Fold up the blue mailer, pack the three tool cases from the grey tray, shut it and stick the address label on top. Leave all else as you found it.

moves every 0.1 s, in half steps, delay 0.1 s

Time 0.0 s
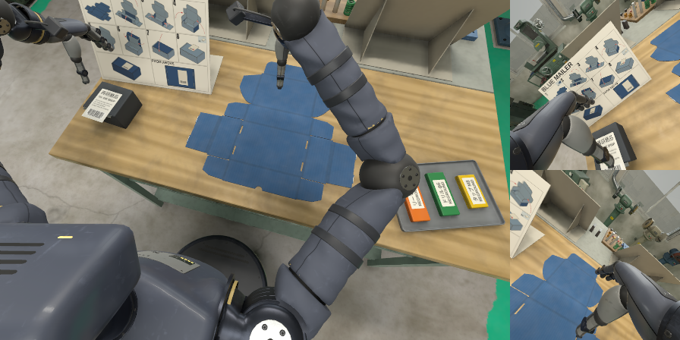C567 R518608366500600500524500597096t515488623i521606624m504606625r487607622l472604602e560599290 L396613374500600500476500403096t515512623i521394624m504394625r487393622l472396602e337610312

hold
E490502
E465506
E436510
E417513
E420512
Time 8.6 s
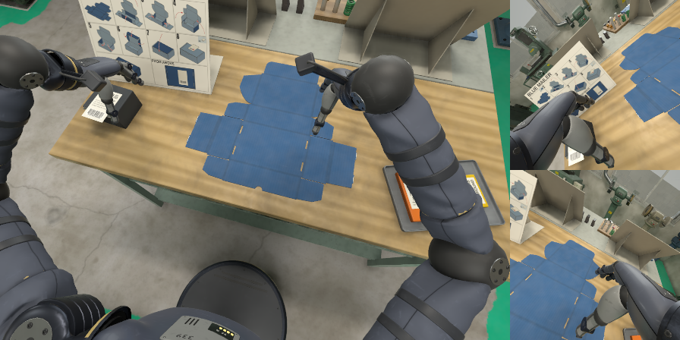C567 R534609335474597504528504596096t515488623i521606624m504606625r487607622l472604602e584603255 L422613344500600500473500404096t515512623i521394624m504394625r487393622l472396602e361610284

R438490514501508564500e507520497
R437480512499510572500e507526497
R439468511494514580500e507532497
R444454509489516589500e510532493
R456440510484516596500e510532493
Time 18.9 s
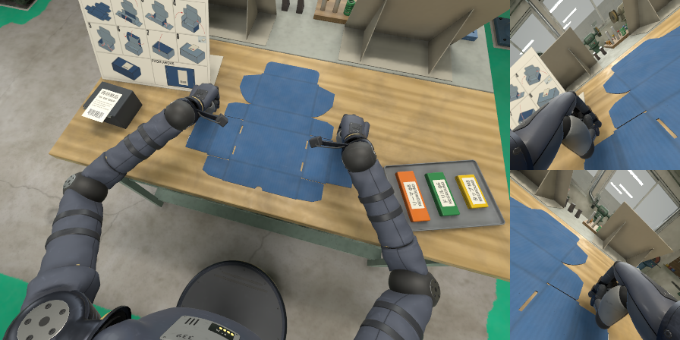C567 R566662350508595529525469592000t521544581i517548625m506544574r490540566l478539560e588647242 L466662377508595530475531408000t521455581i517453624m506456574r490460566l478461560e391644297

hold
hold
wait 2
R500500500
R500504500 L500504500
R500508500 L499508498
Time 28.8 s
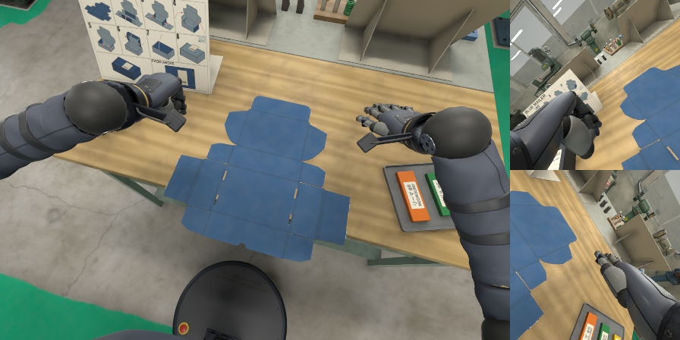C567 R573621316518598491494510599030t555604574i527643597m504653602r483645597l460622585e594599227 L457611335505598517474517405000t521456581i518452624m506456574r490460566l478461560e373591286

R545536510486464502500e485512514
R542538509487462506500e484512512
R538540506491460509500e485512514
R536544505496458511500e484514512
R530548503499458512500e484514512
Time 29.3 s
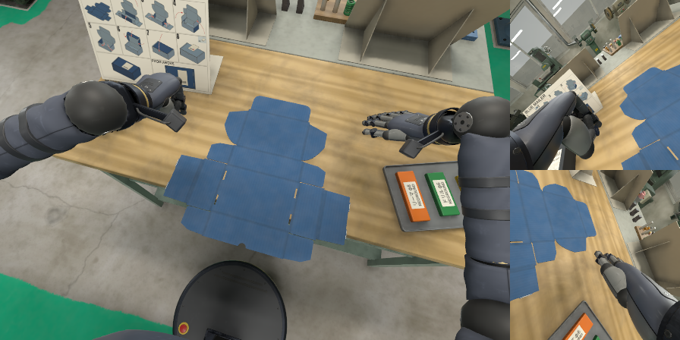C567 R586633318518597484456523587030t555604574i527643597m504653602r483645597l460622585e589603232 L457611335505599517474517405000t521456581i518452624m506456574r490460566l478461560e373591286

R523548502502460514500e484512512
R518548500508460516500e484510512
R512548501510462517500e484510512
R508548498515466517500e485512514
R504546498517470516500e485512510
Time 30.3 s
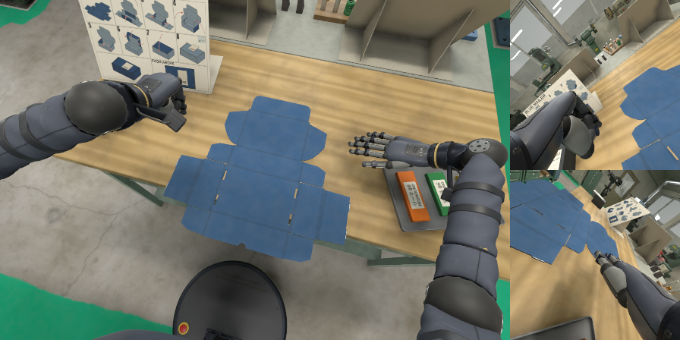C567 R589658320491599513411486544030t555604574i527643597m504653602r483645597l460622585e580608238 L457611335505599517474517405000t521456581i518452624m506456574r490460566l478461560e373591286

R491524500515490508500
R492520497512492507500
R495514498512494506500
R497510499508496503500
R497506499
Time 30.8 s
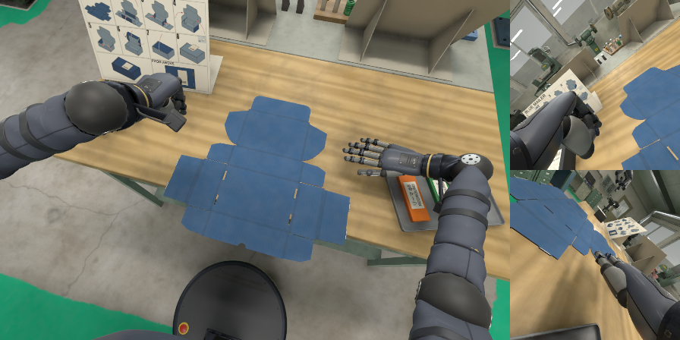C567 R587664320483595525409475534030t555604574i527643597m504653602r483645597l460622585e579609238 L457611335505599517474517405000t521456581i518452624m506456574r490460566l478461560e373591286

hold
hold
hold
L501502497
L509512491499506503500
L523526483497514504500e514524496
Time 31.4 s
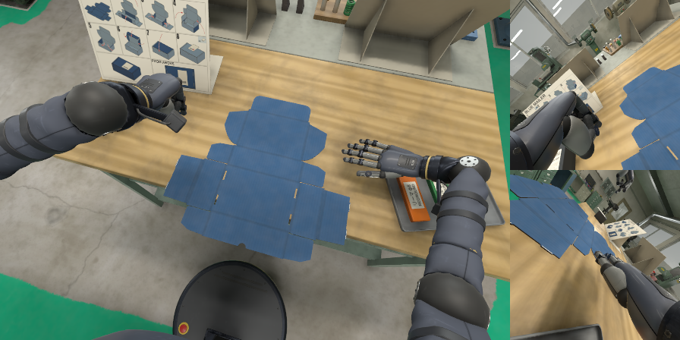C567 R586664320483595525409475533030t555604574i527643597m504653602r483645597l460622585e579610238 L458612334504599517473517405000t521456581i518452624m506456574r490460566l478461560e373592286

L535542470496522506500e523544492
L545554459494530507500e526556485
L554564446492538506500e531566476
L561570433494542505500e537574467
L563572423495544504500e543582455
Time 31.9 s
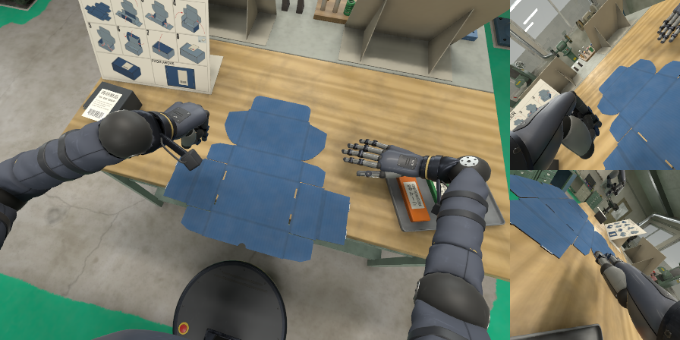C567 R586664320483595525409475533030t555604574i527643597m504653602r483645597l460622585e579610238 L469626323502599510447510416000t521456581i518452624m506456574r490460566l478461560e379604283

L564568416496546500500e545584441
L563564413496544497500e543582428
L558558413498540496500e545578417
L554552413499538494500e543570409
L547544418500534491500e539560404
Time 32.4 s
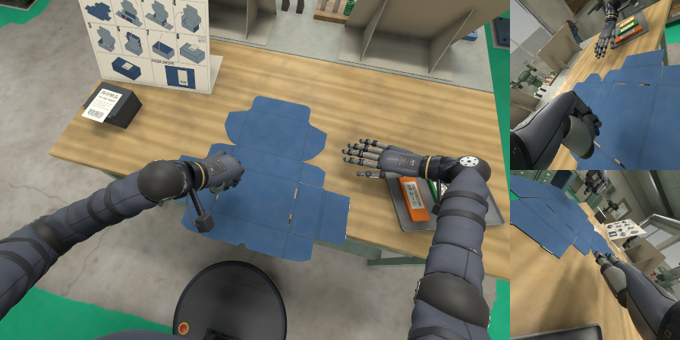C567 R587664320483595525409475533030t555604574i527643597m504653602r483645597l460622585e579610238 L487644299506600505418508444000t521456581i518452624m506456574r490460566l478461560e391627265

L538534427503528492500e535548406
L533526438503522492500e532536414
L527520450503516492500e528524423
L519516460504512494500e521516437
L511510472503508496500e514510456
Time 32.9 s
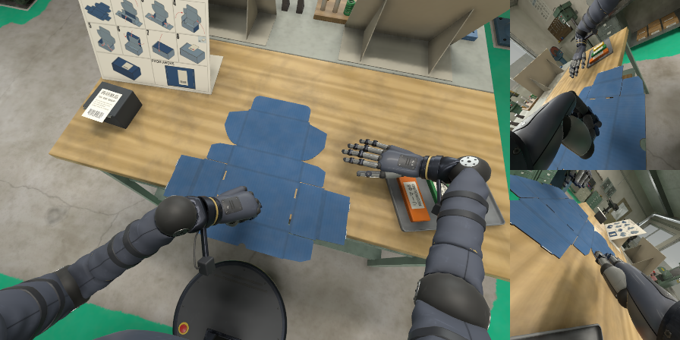C567 R587664320482595525409475533030t555604574i527643597m504653602r483645597l460622585e579610238 L497652281515599505408516464000t521456581i518452624m506456574r490460566l478461560e401639241

L506506484e509506473
hold
hold
hold
R482526509 L502526499
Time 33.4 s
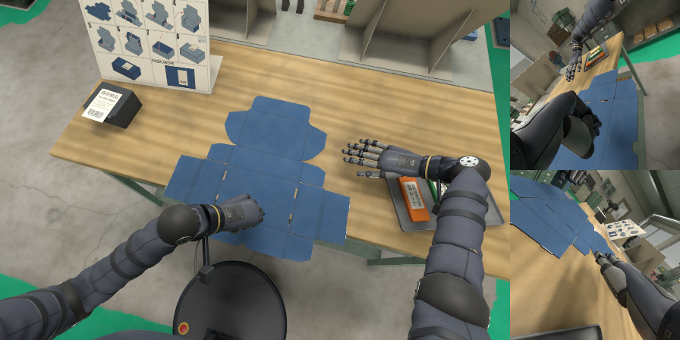C567 R587664320483595525409475533030t555604574i527643597m504653602r483645597l460622585e579610238 L498653278516599506407517466000t521456581i518452624m506456574r490460566l478461560e403640234

R463550515499500503500 L504552498499502498500
R446552517 L502556499
R441542515 L498546501
R461526507 L497534499
R487508502 L499528498
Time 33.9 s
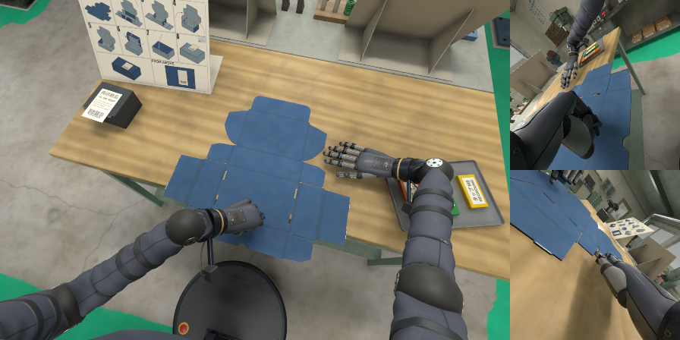C567 R575676323481595524410474534030t555604574i527643597m504653602r483645597l460622585e572612242 L498665278517598505407517467000t521456581i518452624m506456574r490460566l478461560e400640232

L502526499
L502524499
L500514500i499499500
hold
hold
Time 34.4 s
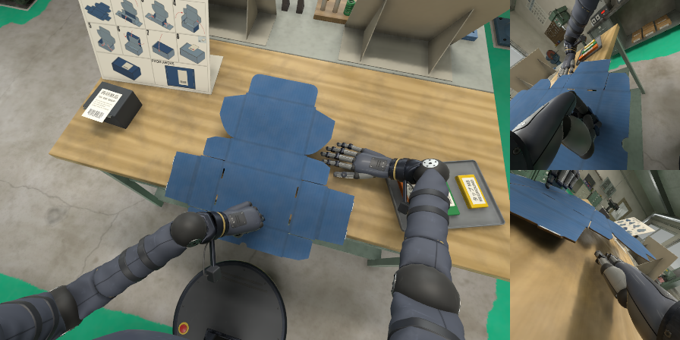C567 R574676324481595525410474534030t555604574i527643597m504653602r483645597l460622585e571613242 L498670278517598505407518467000t521456581i517453624m506456574r490460566l478461560e399640231

Li499498501
L498502501
R485500505
R459500511
R439500516
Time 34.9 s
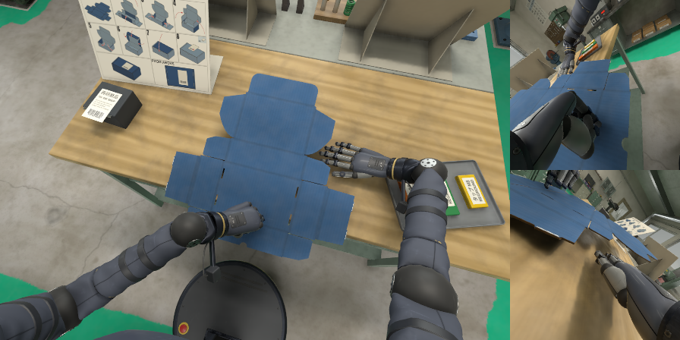C567 R572676324481595525410474534030t555604574i527643597m504653602r483645597l460622585e571614241 L498670278517598505407518467000t521456581i517452625m506456574r490460566l478461560e399639230

R435500517
R433500518
R435502517
R435502517 Li500501500
R435500517
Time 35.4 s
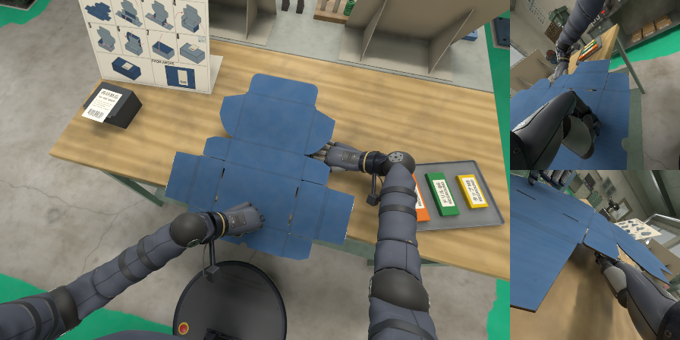C567 R552676330482595525410474534030t555604574i527643597m504653602r483645597l460622585e562621240 L498670278517598505407518467000t521456581i517452625m506456574r490460566l478461560e399639230

R451498512 L501486502i500499500
R478500506 L503458505502498499500i500499500
R496500500 L503444512505494496500
L505452515507488492500
L508468523511480486500i500498501
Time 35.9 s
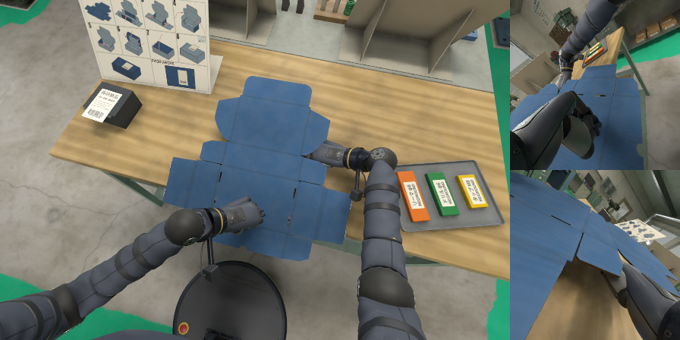C567 R545676332481595525410474534030t555604574i527643597m504653602r483645597l460622585e559622240 L499661280519598508409521464000t521456581i518454624m506456574r490460566l478461560e400640231

L509486529516472477500
L507496534520464473500
L508502536522462472500e518498427
L511502537524462471500e526496434
L513502536524462471500e556494418
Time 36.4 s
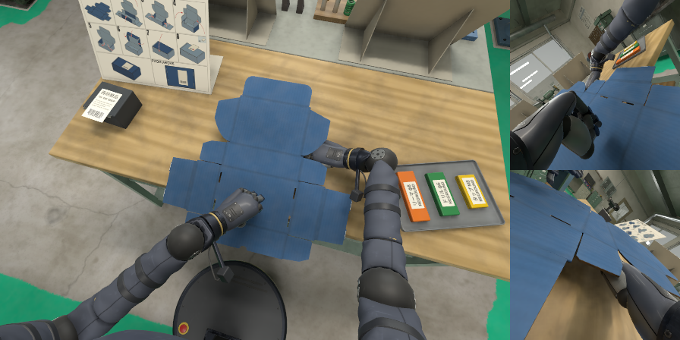C567 R545676331481595525410474534030t555604574i527643597m504653602r483645597l460622585e559622240 L502658291536587535434550444000t521456581i518452625m506456574r490460566l478461560e406640213

L513510532521466474500e578490412
L511520523517472481500e580484426
L507528514512480488500e563486450
L503538507506490493500
L501540502503498496500
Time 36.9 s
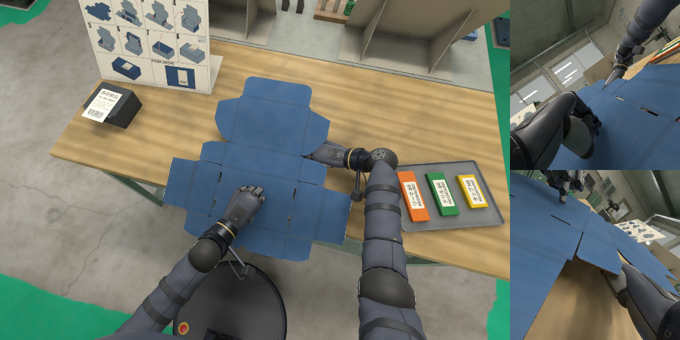C567 R545676331481595525410474534030t555604574i527643597m504653602r483645597l460622585e559622240 L505662298539575554456566439000t521456581i518452625m506456574r490460566l478461560e421638199

Rt499500500 L498538501
R496490497 L498536501
R493474490t501500500 L501530502i500503499
R491468480t501500500 Li500505498
R486468471 Li500506498
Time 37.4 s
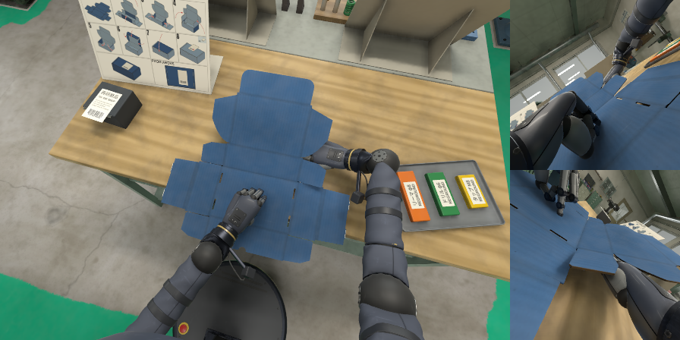C567 R544672328482595525410474534030t554604575i527643597m504653602r483645597l460622585e560624236 L505666297541572556458569441000t521456581i516448626m506456574r490460566l478461560e424637197

R485476463t501501499 Li501506498
R482484458
R483492455t505500497 Li501505498
R485502454t508499497
R488510457t510498497 Li500503499
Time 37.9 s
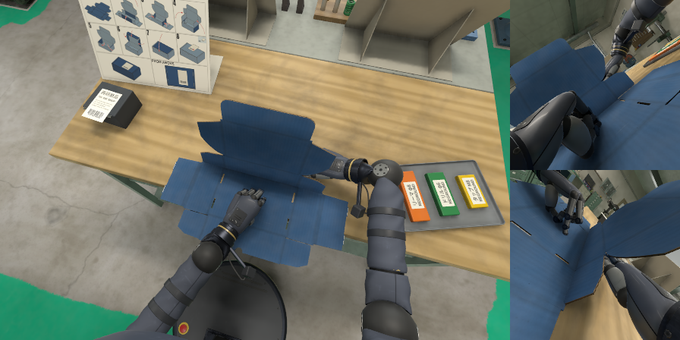C567 R541668317482595525410474534028t550606575i527643597m504653602r483645597l460622585e562630223 L505667298540573555458569441000t521456581i517453624m506456574r490460566l478461560e424637197

R488518461t509498498 Li500504499
R492518473t509497498 Li500503499
R496512486t507498499
Rt508497499
R499504498t507497500
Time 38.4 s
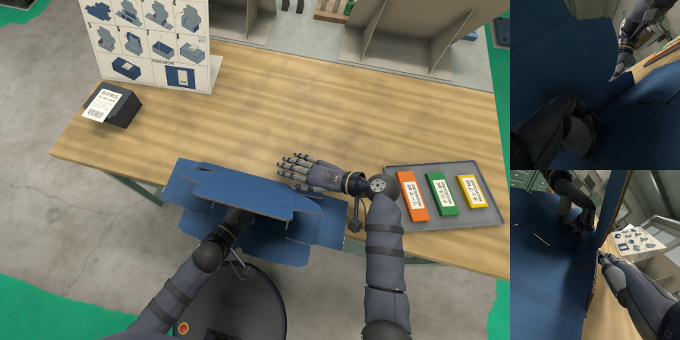C567 R539671312481595525410473534028t553606573i527643597m504653602r483645597l460622585e561632218 L505667298540573555458568441000t521456581i517452625m506456574r490460566l478461560e424637197

Rt508497500
R504498514t506497501
R512490543
R521492563t505497501
R529504566t505497501
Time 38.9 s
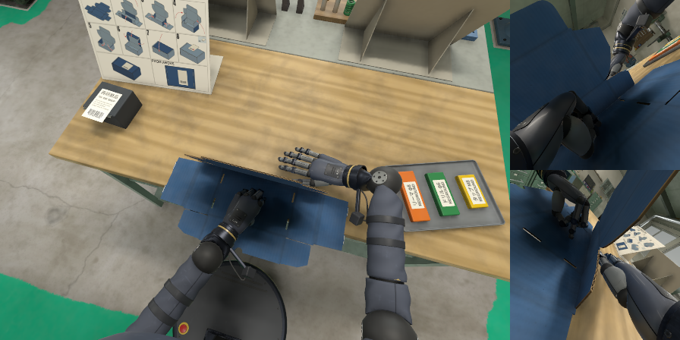C567 R541669318481595525410473534030t557604573i527643597m504653602r483645597l460622585e562631222 L505667297540573555458568441000t521456581i517452625m506456574r490460566l478461560e424637197

R542514555t503498501
R560518538t499500501
R576520519
R588518504t496502500
R591516486497502499500
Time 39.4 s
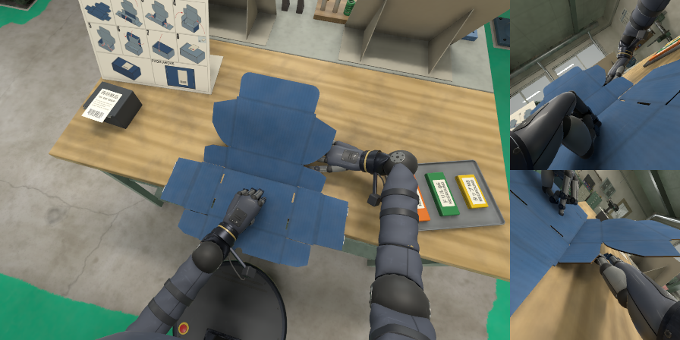C567 R557673328481595525410473533031t559602575i527643597m504653602r483645597l460622585e564621238 L505667298540573555458568441000t521456581i517452625m506456574r490460566l478461560e424637197

R583516465492506502500t497502500
R571518444487510506500
R557518429484512508500
R534516433483512506500t501500500
R505512454486508504500t499501500
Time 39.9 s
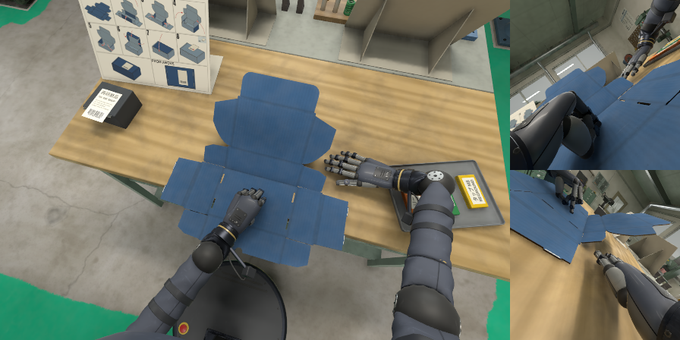C567 R576677313478596517414473543030t556604575i527643597m504653602r483645597l460622585e573618233 L505667298540573555458568441000t521456581i517452625m506456574r490460566l478461560e424637197

R475508481493504503500t499500500
R451504503496502502500t501500500
R451502512t500501500
R475500508
hold
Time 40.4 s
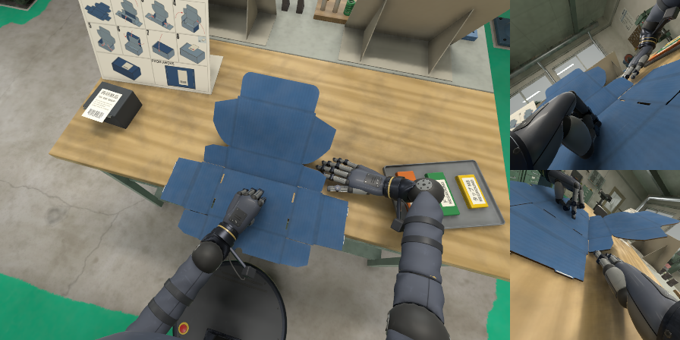C567 R567678310477597513416474547030t556604574i527643597m504653602r483645597l460622585e571624225 L505667298540573555458568441000t521456581i517452625m506456574r490460566l478461560e424637197

R504502503t499500500
hold
hold
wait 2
R500504504
hold
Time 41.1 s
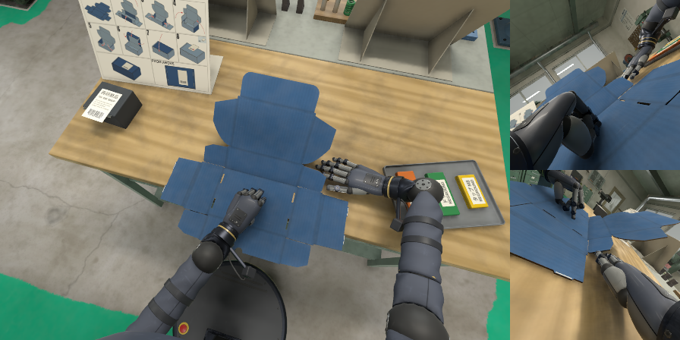C567 R568678310477596513416474547029t555604574i527643597m504653602r483645597l460622585e571624226 L505667298540573555458568441000t521456581i517452625m506456574r490460566l478461560e424637197

R502502504
hold
hold
R493492481
R483482459500502500500
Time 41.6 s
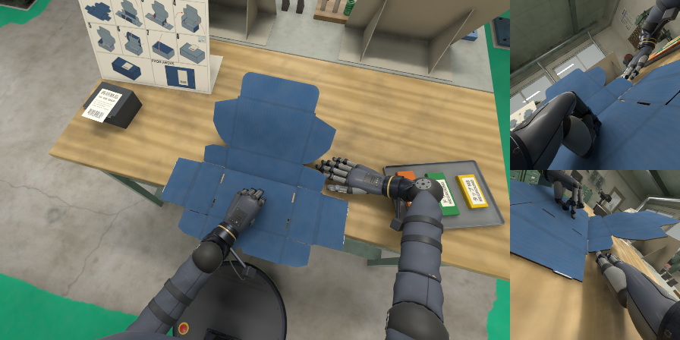C567 R567677308477596513416474547029t555604574i527643597m504653602r483645597l460622585e571625223 L505667298540573555458568441000t521456581i517452624m506456574r490460566l478461560e424637197

R480474454
R478470459500502500500 Li500503498
R473470466498504501500
R465472468498504501500
R460474466501506502500 Li500499500
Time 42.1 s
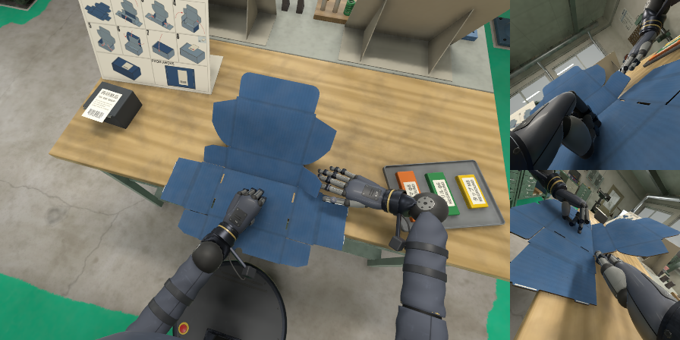C567 R561670298478597513417474550029t555604574i526642598m504653602r483645597l460622585e571629210 L505667298540573555458568441000t521456581i517451624m506456574r490460566l478461560e424637197

R455480462501510502500 Li501504499
R447488463498516501500i502502498 Li501505499
R440494471498522501500
R436500486501526502500 Li501506498
R437508499500526500500i500499501m502500500 Li501506498
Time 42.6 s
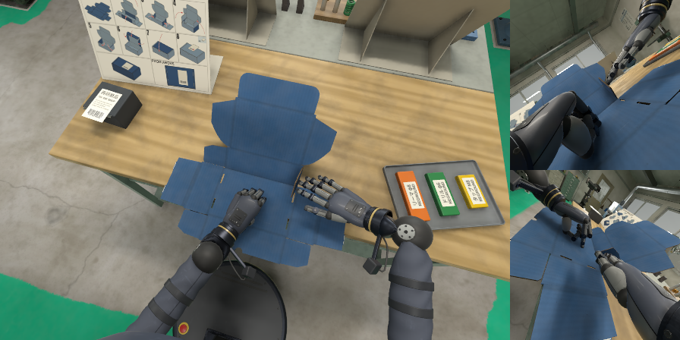C567 R547665289480597517426474563030t555604574i527644596m503653602r483645597l460622585e565633193 L505667298540573555458568441000t521456581i517451625m506456574r490460566l478461560e424637197

R445512511500522500500
R460516510501518502500 L499514503495500504500e493502508
R497516479504510503500 L501500506484500512500i500506498e464514541
R532512443506504504500m501500500 L502482508472500520500
R544510426507502506500m501501500 L503470507467504524500e448524604
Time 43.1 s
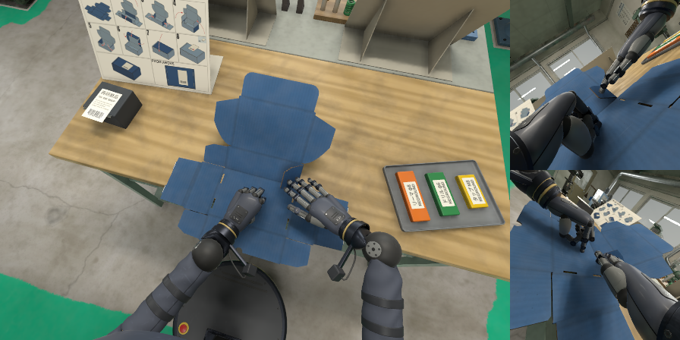C567 R538669286481596522438471573029t555604574i527643597m505653602r483645597l460622585e555637184 L505666298536579549454561435000t521456581i517454624m506456574r490460566l478461560e421638201

R538510422507502506500m500501500 L506466504466510527500i499500500e456518632
R514512422507504506500 L505472506464516531500i500498501e470508651
R485514421507506506500 L504478509464520531500i499497501e485494660
R455514419507510506500 L504484509466526532500e495478657
R436516417507512506500 L504486509468530531500i500498501e509468635
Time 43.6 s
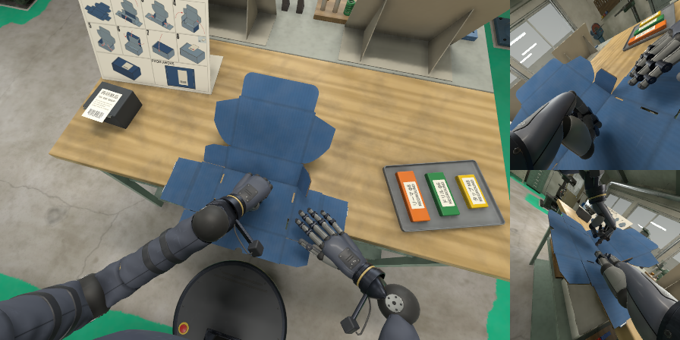C567 R541671264477593530444463574030t555604574i527643597m505654602r483645597l460622585e552631160 L505660299515597518434523429000t521456581i517454624m506456574r490460566l478461560e412641236

R429516416507512506500 L505490511478538524500
R427516417507510506500 L508496512487546515500
R426516420507510506500e446438424 L510502511491550509500
R428518423506510504500e470432432 L509506514494552507500
R433524430504506503500e480442450 L508512512497548504500
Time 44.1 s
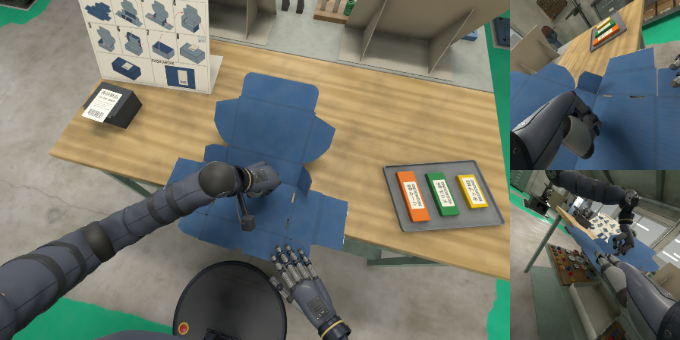C567 R521676241477589539454455576030t555604574i527643597m505654602r483645597l460622585e531617137 L506659301499600501408500460000t521456581i518452625m506456574r490460566l478461560e413633264

R436530440502504504500e486458467 L507518510496540502500
R442538457e489480485 L505528506498524501500
R452544474e498500501 L504536503498512501500
R463546496e515518513 L500536500
R472544516e514530524 L500532500
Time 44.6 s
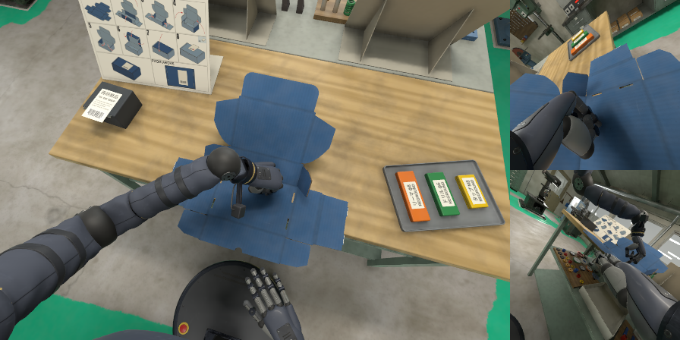C567 R505687230477588541457453577030t555604574i527643597m505654602r483645597l460622585e528609130 L508666303498600499401498486000t521456581i518454624m506456574r490460566l478461560e414629271

R477530535e509536529 L497530499501500502500i499499500
R478514548e512536530
R478502557e520536533
R481498558500500500500e520534533
R490496536 Li499495502
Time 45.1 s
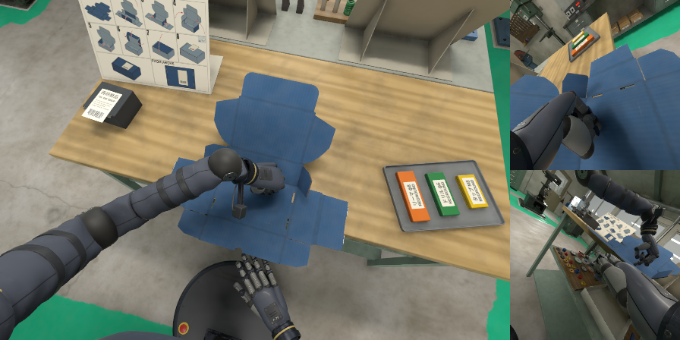C567 R499691242477588541457453577030t555604574i527643597m505654602r483645597l460622585e532619139 L509666303499600500401499486000t521456581i518457622m506456574r490460566l478461560e414629271

Li499494503
R499498503
Li498493503
R499496503 Li498491503
R500476504 L491528500
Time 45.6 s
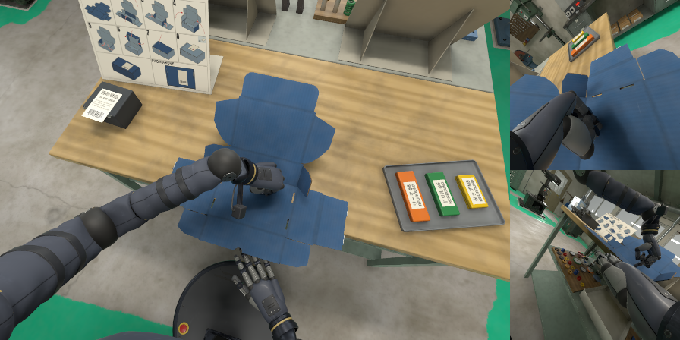C567 R498690244477588541457453577030t555604574i527643597m505654602r483645597l460622585e532620140 L509666303499600500401499486000t521456581i518457623m506456574r490460566l478461560e414629271

R499454507 Li498489503
R500444513
R502444523l500499501 Li498487504
R506450532r500502498 Li497486504
R511456541r499504496e485514514 Li497484505
